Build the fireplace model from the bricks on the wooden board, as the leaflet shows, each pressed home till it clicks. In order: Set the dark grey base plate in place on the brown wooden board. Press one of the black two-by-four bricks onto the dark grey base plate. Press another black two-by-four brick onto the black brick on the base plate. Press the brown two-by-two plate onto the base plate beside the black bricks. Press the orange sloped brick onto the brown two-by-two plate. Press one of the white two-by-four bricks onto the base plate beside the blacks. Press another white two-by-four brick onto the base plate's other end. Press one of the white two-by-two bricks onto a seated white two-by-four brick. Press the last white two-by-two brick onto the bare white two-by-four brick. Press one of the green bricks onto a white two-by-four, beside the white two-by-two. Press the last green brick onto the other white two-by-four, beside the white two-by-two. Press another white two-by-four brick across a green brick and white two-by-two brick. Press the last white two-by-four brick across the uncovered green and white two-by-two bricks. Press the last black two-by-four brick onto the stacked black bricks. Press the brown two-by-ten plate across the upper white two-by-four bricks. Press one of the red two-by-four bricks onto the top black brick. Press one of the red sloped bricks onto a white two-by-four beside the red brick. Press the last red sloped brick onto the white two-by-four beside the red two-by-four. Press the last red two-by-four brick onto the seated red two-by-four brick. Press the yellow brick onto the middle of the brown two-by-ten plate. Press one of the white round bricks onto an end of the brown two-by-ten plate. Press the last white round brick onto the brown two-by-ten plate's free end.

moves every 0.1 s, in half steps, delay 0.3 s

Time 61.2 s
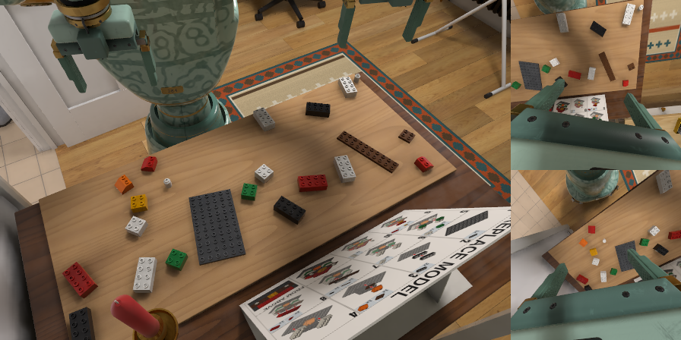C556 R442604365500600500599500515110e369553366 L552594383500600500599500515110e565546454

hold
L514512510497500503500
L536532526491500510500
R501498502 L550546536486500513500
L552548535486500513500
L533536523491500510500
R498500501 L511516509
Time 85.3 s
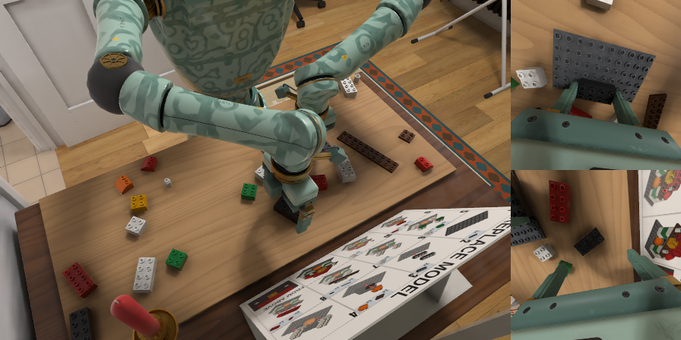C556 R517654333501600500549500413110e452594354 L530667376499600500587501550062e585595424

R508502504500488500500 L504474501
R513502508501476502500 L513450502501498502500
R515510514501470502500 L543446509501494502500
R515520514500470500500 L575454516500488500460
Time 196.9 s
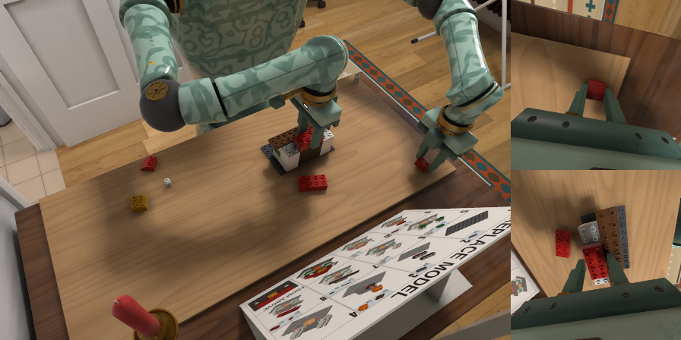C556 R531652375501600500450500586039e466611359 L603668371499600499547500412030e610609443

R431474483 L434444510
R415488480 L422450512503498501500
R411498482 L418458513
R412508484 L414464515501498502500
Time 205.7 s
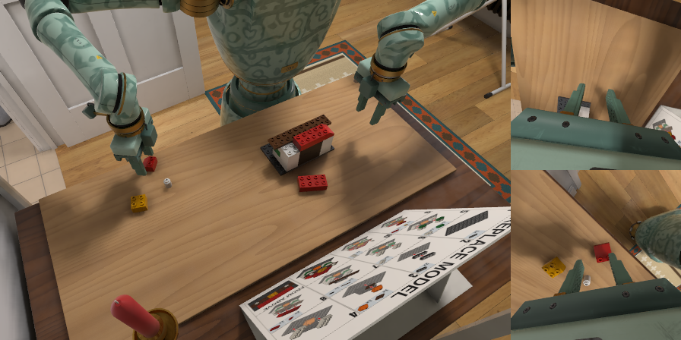C556 R438663365499600501510499600046e395592425 L568652394498600502551503414039e623591447

hold
hold
hold
R503500503
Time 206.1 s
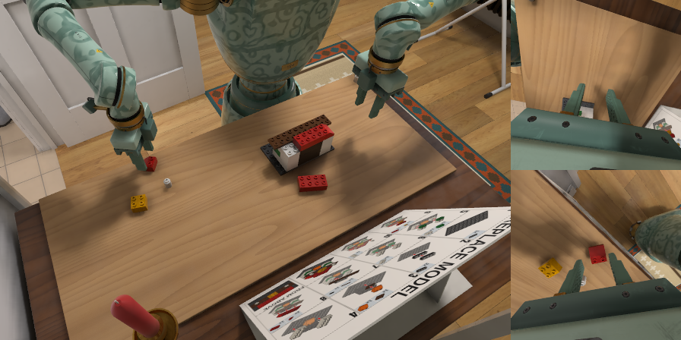C556 R438662367500600500509500600046e396591428 L567651397499600501551501414039e625590449

hold
hold
hold
R498516507 B500500500
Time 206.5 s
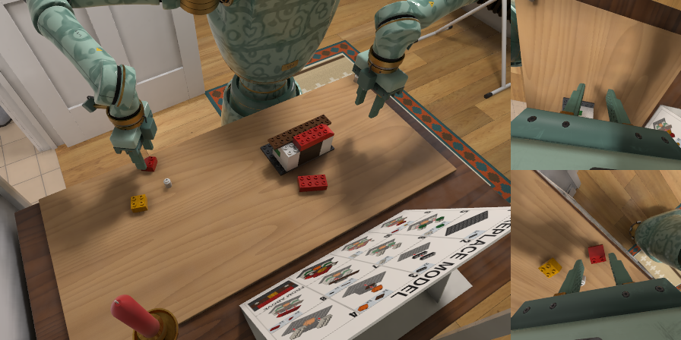C556 R438661368500600500510500600046e396591428 L567650398498600500551501414039e625590448

R499532509499500498500 L499502504
R500530506 L499502504
R500520506
R501510504
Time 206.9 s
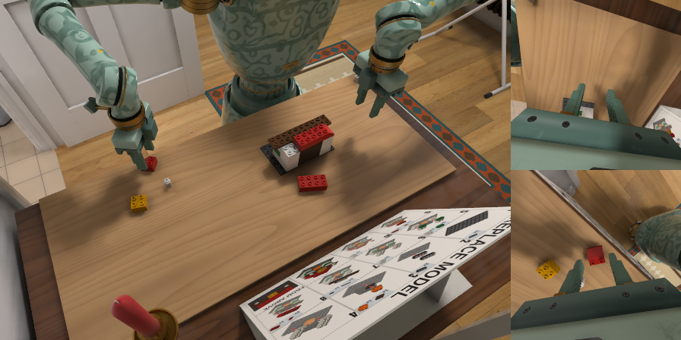C556 R438664369500600500510500600046e396591428 L567650398498600500551501414039e625590448

hold
hold
R501500504500500500460
R501500504500500500460
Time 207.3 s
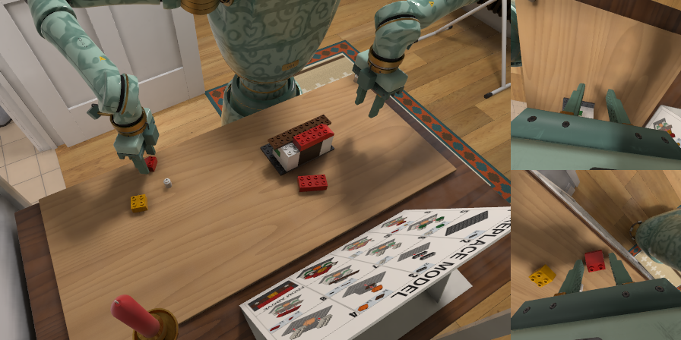C556 R438668369501600500510500600046e396592428 L567650398498600500551501414039e625590448

R501500504500502500460
R503500503500500500490
R505496502498500501490
R514474504498500501490
R527450504500498500500
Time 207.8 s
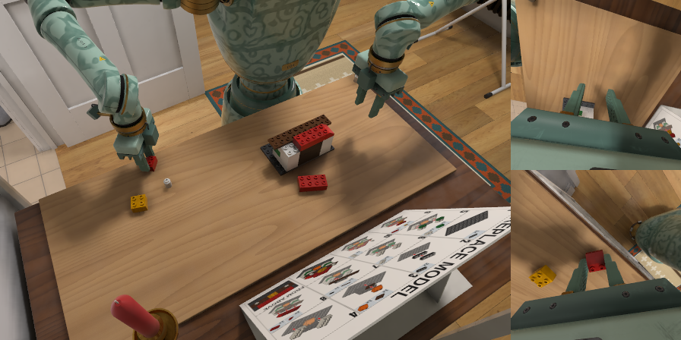C556 R438668369501600500510500600030e396592428 L567650398498600500551501414039e625590448

R552442503502492499500
R575446504502484499500
R588452504500480500500
R592458502500480500500
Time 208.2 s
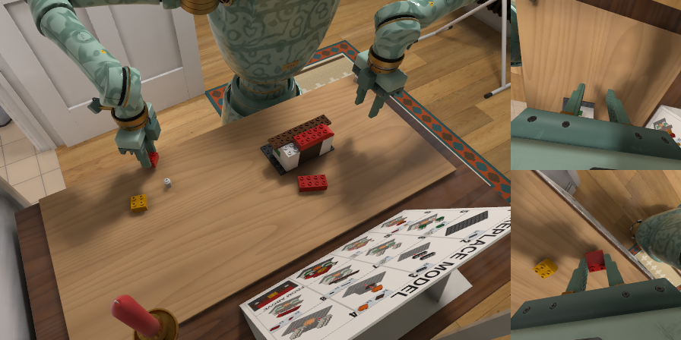C556 R440662369500600499509501600030e396591427 L567650398498600500551501414039e625590448

R594464504502480499500
R596468503502478499500
R598470502499478498500
R599472504499480498500
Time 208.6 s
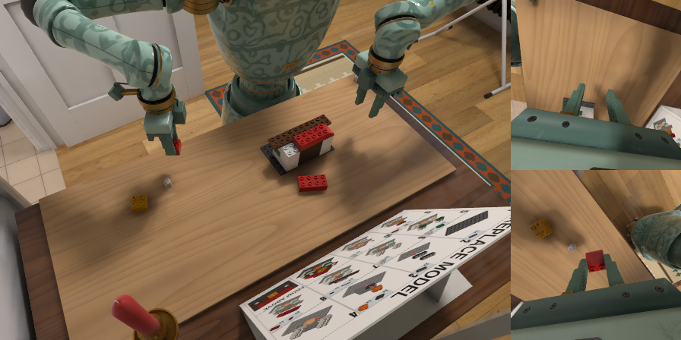C556 R458651369500600499496501600030e401595415 L567650398499600501551501414039e625590448

R599476504500480500500e570522425
R601480504500480500500e574510432
R601482504500480500500
R601486504499478498500
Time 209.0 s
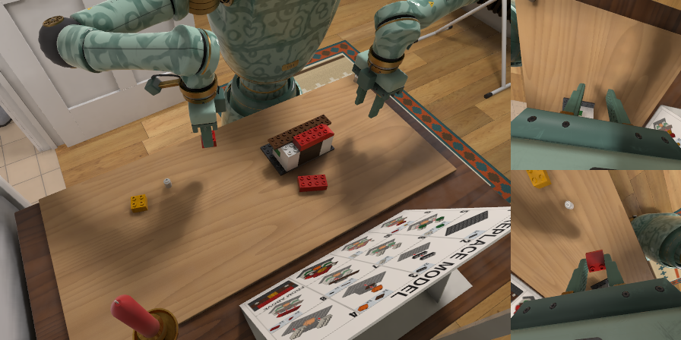C556 R478644369500600499480501598030e413603396 L567650398499600500551501414039e625590448

R601492504499478498500
R599498504500480500500
R590508505499480498500
R575518504499482498500
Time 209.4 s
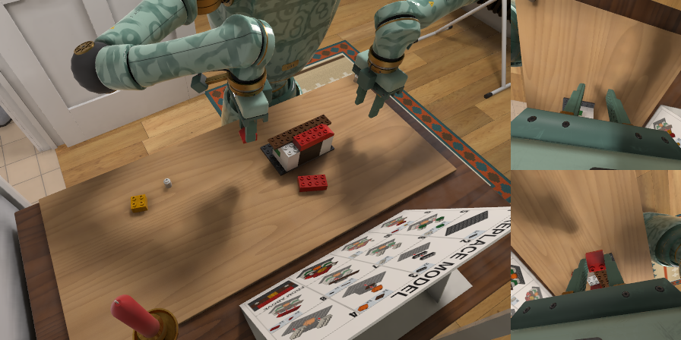C556 R500640369500600499465501594030e433604381 L567650398499600500551501414039e625590448

R543524502501488497500
R516526503
R501518504
hold
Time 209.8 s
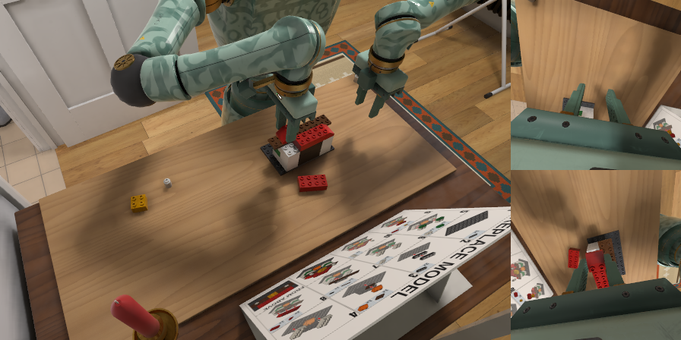C556 R519641369500600499451500587030e452605374 L567650398499600501551501414039e625590448

hold
hold
hold
hold
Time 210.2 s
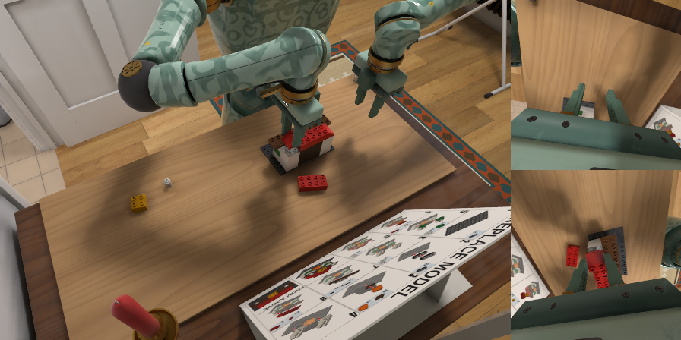C556 R521644369501600500449500586030e453607374 L567650398499600500551501414039e625590448

R499500504
R498500507
hold
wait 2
R504500499
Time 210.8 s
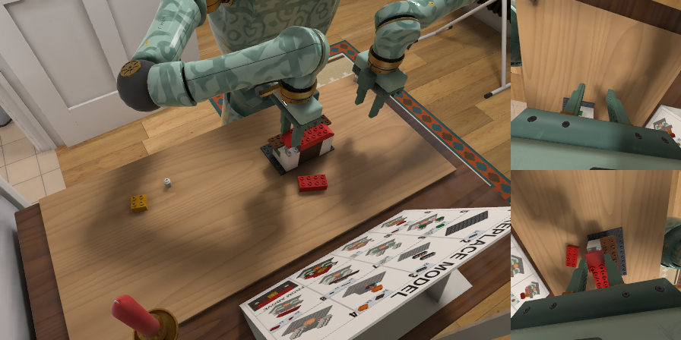C556 R520644370501600500449501586030e452607374 L567650398498600501551501414039e625590448

R505502496
R504518499
R503532503
R504528505
R504516505
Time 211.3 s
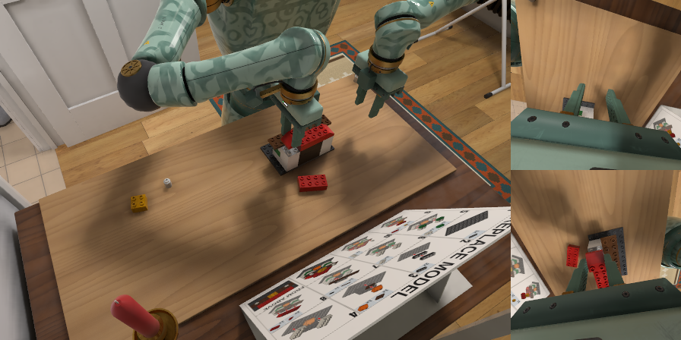C556 R521644369501600500449500586030e453607374 L567650398498600500551501414039e625590448

R503508508
R501504508
R500504506
R502506506
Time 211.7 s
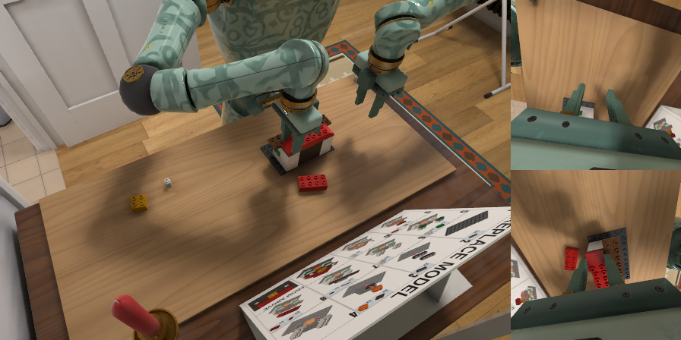C556 R521650369501600500450500586030e452610374 L567650398498600501551501414039e625590448

R501514504
R501522504
R501522504
R501516504
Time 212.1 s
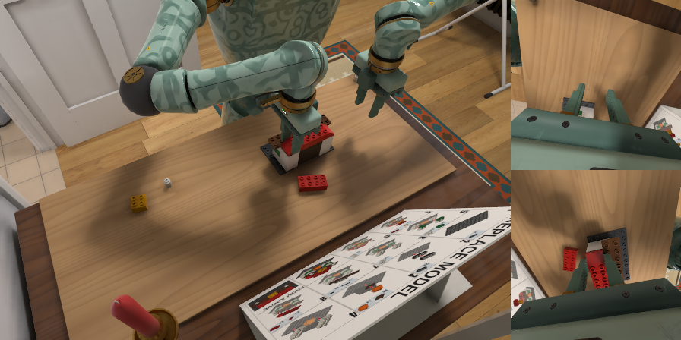C556 R521651370501600500450501586030e452611374 L567650398498600500551501414039e625590448

R501510504
R501504504
R501502504
hold
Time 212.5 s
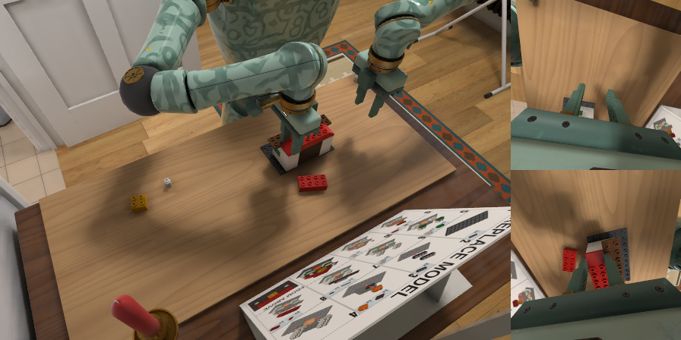C556 R521651370501600500450501586030e452611374 L567650398498600500551501414039e625590448

hold
hold
R501502504501500502510
R501502504501500502509
hold
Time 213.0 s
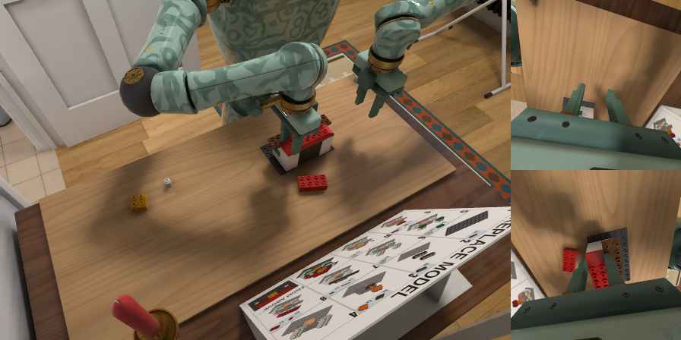C556 R521651370501600500449501586030e452611374 L567650398498600500551501414039e625590448

hold
R503498503
R503486503
R503474503500498500500
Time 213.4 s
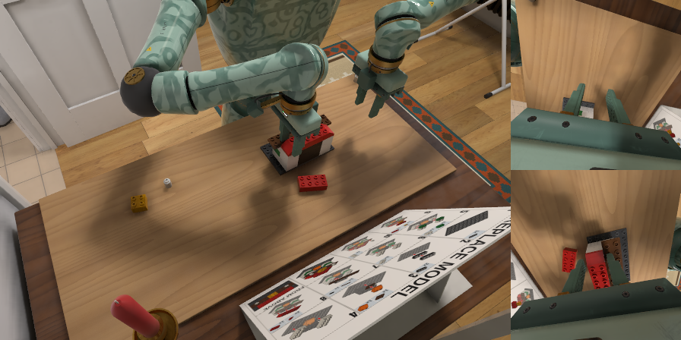C556 R521652370500600500450500586039e452611374 L567650398498600500551501414039e625590448

R504464501499484498500
R508460497500470500500
R514460491498464501500
R521466487500462500500
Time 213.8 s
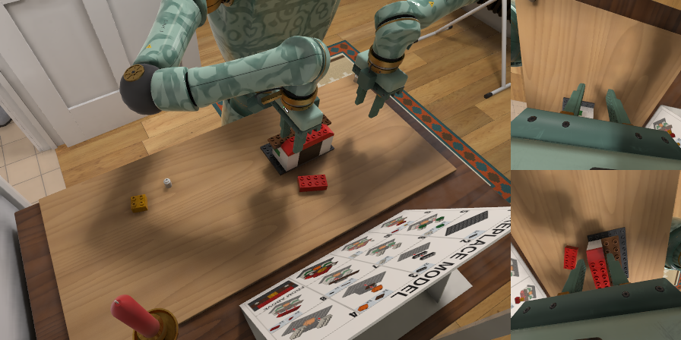C556 R521648370501600500448500585039e453609374 L567650398498600500551501414039e625590448

R525488481500464500500
R528508476500464500500
R526522476500464500500
R525530479499464498500
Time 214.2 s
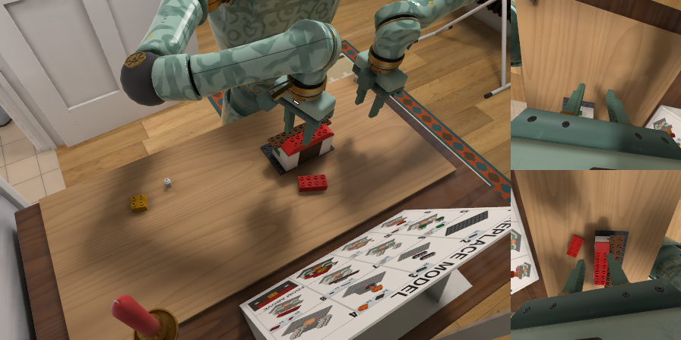C556 R524640367501600500426500567039e456602373 L567650398498600500551501414039e625590448

R522536484499464498500
R518538485497464499500
R517540488497464499500
R516542490500464500539
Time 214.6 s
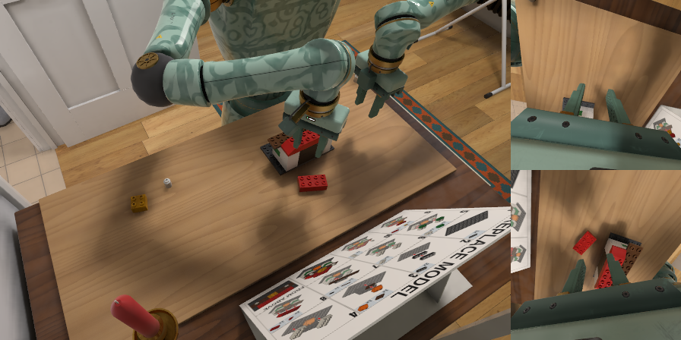C556 R530645361501600501410500544039e461602372 L567650398498600500551501414039e625590448

R514542491500464500500
R512540492499462498500
R509534495499462498500
R506526500500466500500
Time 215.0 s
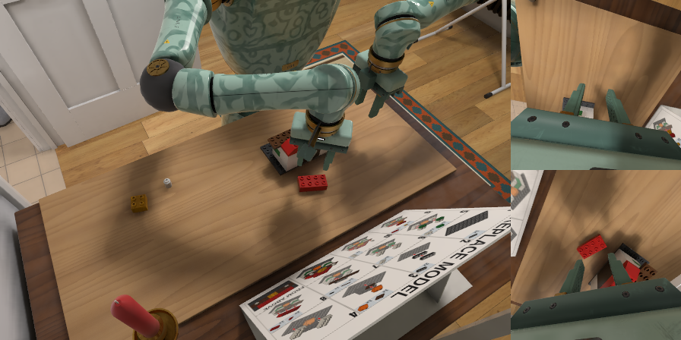C556 R533654358501600501402500518060e464605372 L567650398498600500551501414039e625590448

R503514501498480501500
hold
R501500504
hold
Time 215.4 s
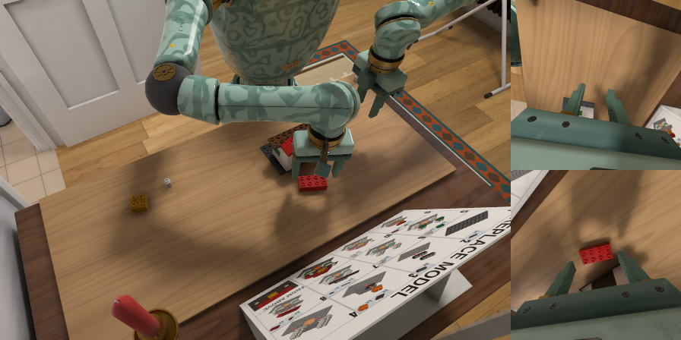C556 R535661356501600501400501491078e465607372 L567650398498600500551501414039e625590448

R501504504
R501520502
R498536501
R499534503
R501522502
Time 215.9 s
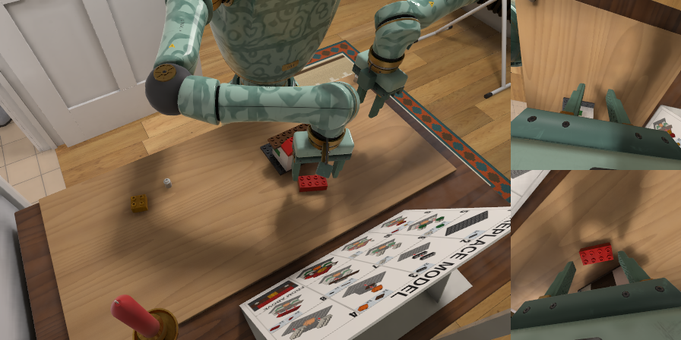C556 R535661356501600500400501490078e465608372 L567650398498600500551501414039e625590448

R501512504
hold
hold
R501500502500500500460
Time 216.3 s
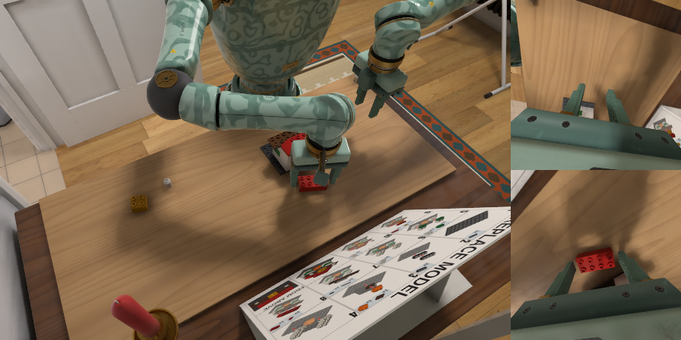C556 R535667356501600500400501490078e465611372 L567650398498600501551501414039e625590448

R501500502500500500460
R501500504500500500460
R501500504500500500490
R501496504499500503490
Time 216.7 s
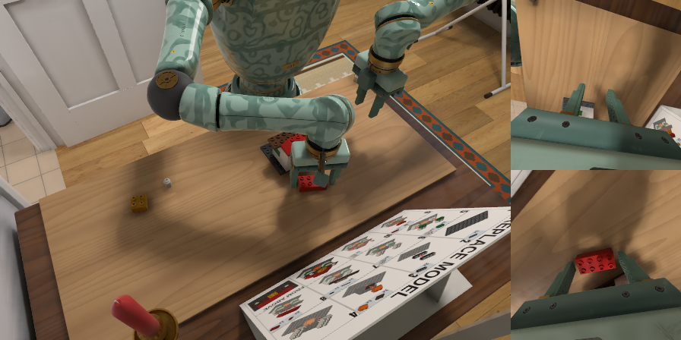C556 R535668356501600500400501490067e465611372 L567650398498600500551501414039e625590448

R501476504499500503490
R502452506500498500500
R499434511500488500500
R498426520500478500500
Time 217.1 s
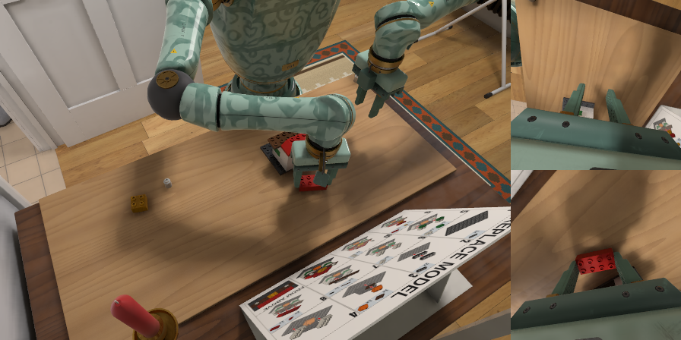C556 R535667356500600500400500490062e465611372 L567650398498600501551501414039e625590448

R498426530502474499500
R497430539502472499500
R497440552501472502500
R494454563501472502500
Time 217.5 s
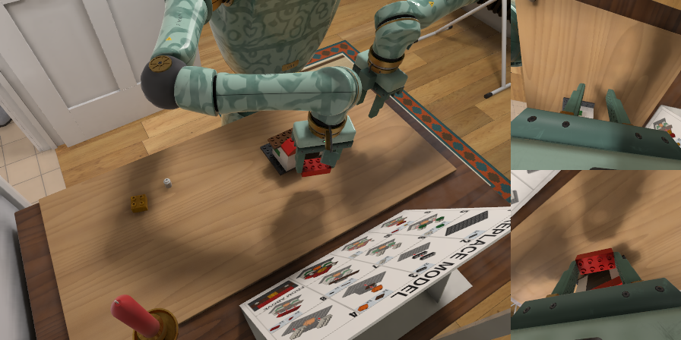C556 R534652358501600500402501479062e465603371 L567650398498600501551501414039e625590448

R495480565500472500500
R495504559502474499500
R498520537503484501500
R501524515
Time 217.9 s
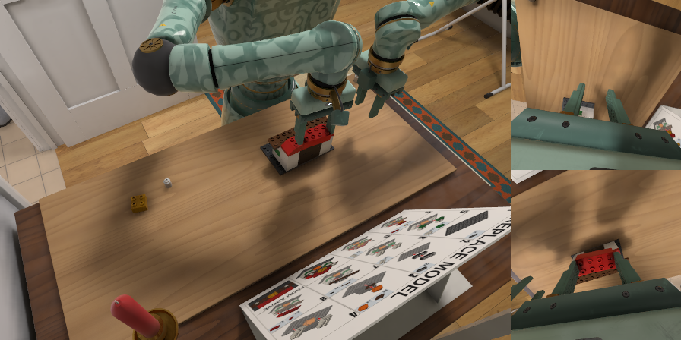C556 R532640370500600499409500458062e463595372 L567650398498600501551501414039e625590448

R502516506
hold
hold
R501506502
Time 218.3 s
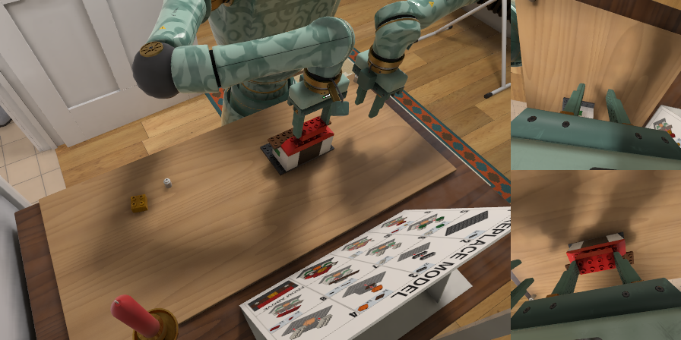C556 R532644376500600500414500450062e463597372 L567650398498600501551501414039e625590448

R501512502
R501514502
R503514503
R503522503
R501532504
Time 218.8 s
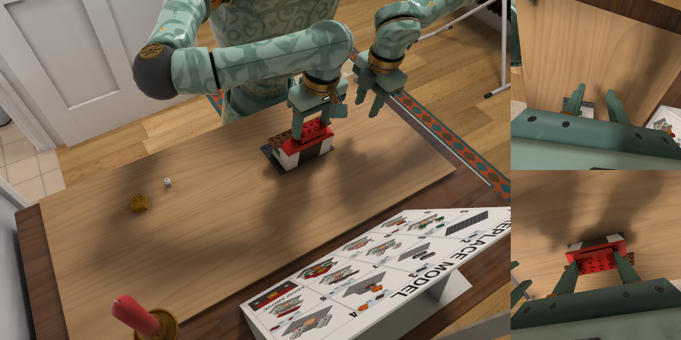C556 R532645376500600500413500450062e463598372 L567650398498600500551501414039e625590448

R501534504
hold
R501524504
R501514504
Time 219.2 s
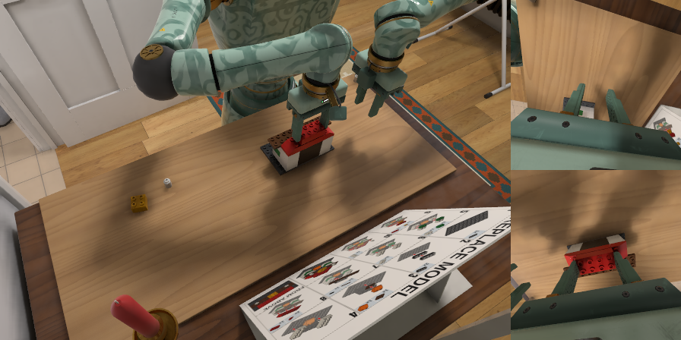C556 R532646376501600500413500450062e462598372 L567650398499600500551501414039e625590448

R501512504
hold
R501510504500498500500
hold
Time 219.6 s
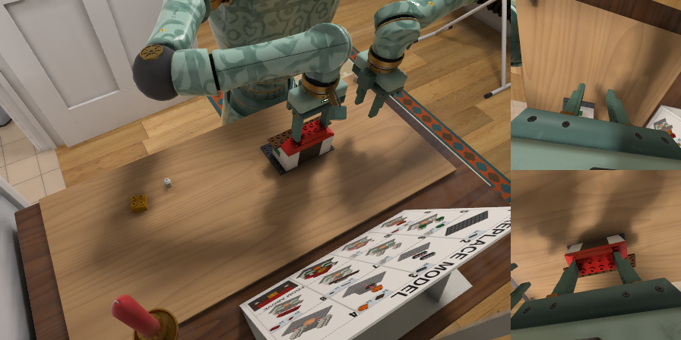C556 R532646376500600500413500450062e462598372 L567650398498600501551501414039e625590448

hold
R501506504500500500500
R501502504498500501500
R502502506
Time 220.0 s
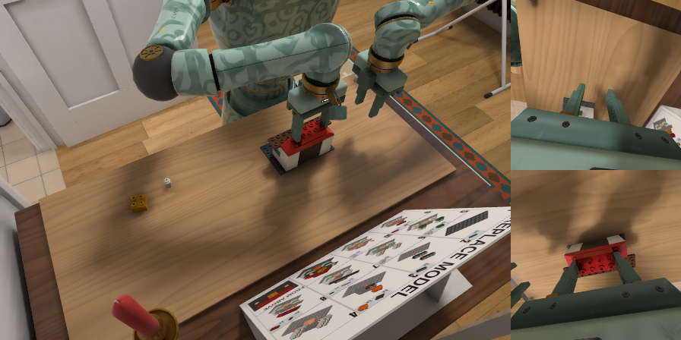C556 R532646376501600500414500449062e462598372 L567650398498600500551501414039e625590448

hold
hold
hold
R501504504
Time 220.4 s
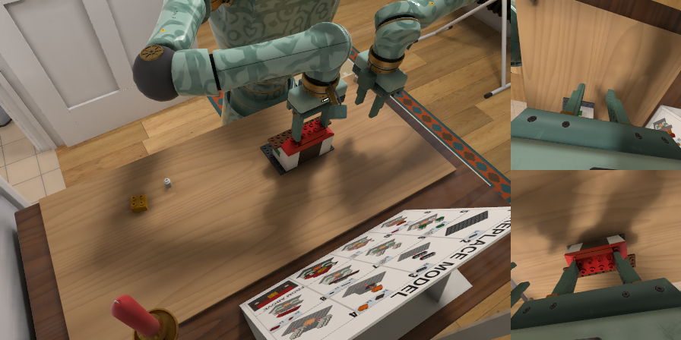C556 R532647376500600499414500449062e462598372 L567650398498600501551501414039e625590448

R501506504
R501518504
R501530504
R501532504
R501524504
R501516504
R501506504
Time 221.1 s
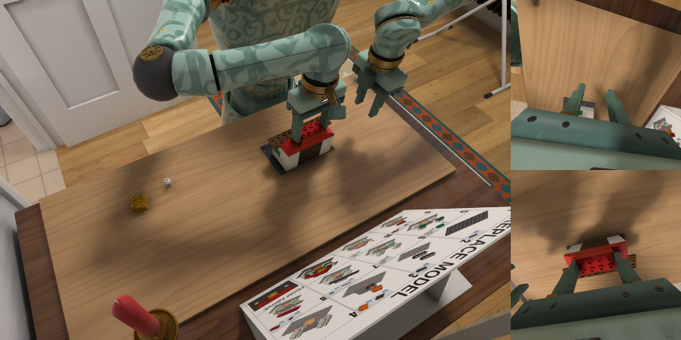C556 R532648376501600498414500450062e462599372 L567650398499600500551501414039e625590448

R501504504
hold
hold
hold
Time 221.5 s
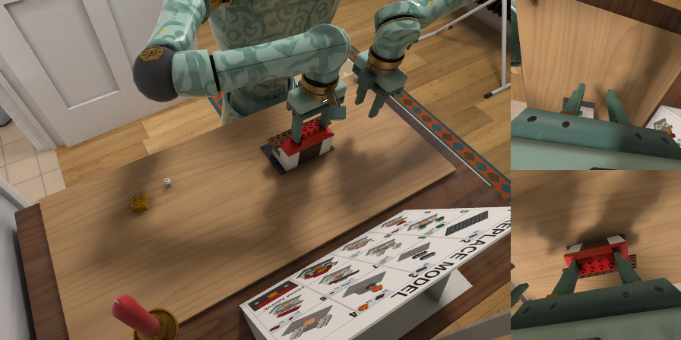C556 R532648376501600498414500450062e462599372 L567650398498600501551501414039e625590448

R501500502500500500500
hold
hold
hold
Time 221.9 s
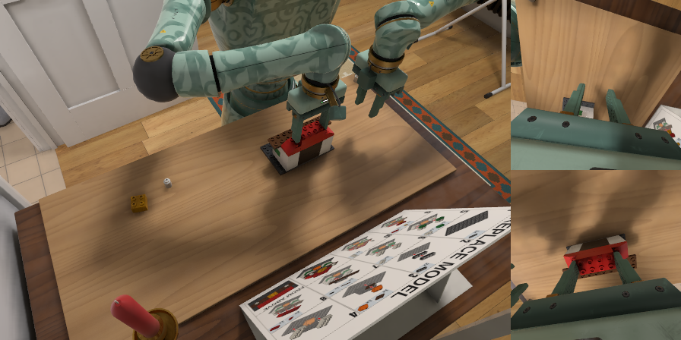C556 R532648376501600498414500449062e462599372 L567650398498600500551501414039e625590448

R501500504500500500510
R501500504500500500509
hold
hold
hold
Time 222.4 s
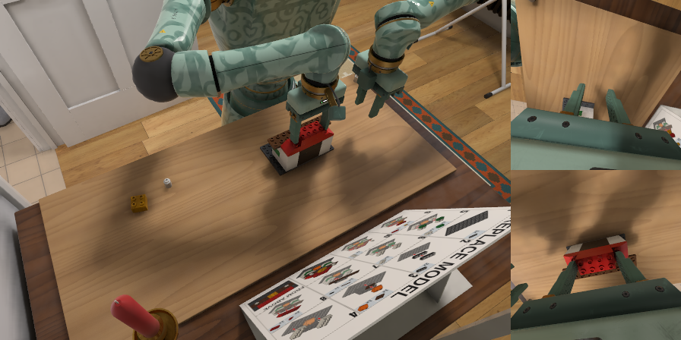C556 R531647376501600498414500449072e462599372 L567650398498600500551501414039e625590448

R501478504
R501450504501498502500
R477446495501488502500
R445458483500476500475
R419480475502468499500
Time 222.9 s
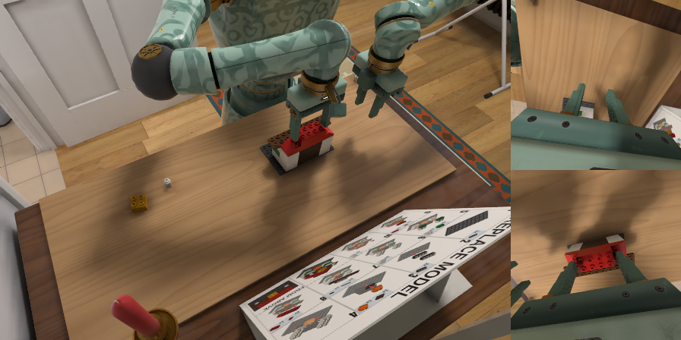C556 R531644376500600499414500449071e462598372 L567650398498600501551501414039e625590448

R410498472502466499500
R409510470500468500500
R409514470499468503500
R407516470501468502500
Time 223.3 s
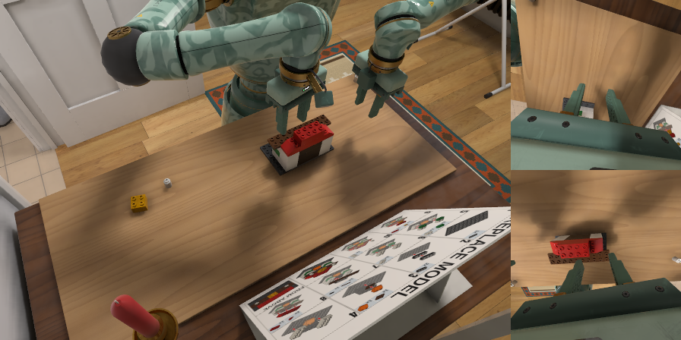C556 R518636371501600499425500434046e451591374 L567650398498600500551501414039e625590448

R409520470501468502500
R409522470500468500500
R409524470500466500500
R412524471499466503500
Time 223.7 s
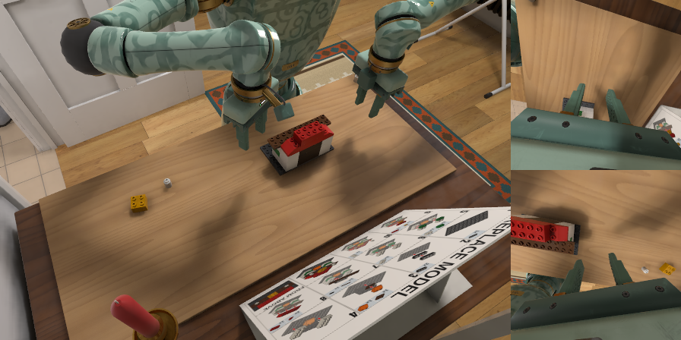C556 R497640363501600500444500417046e431593382 L567650398498600500551501414039e625590448

R412526471499468503500
R412528471500468500500
R412530471500466500500
R412530471501466502500
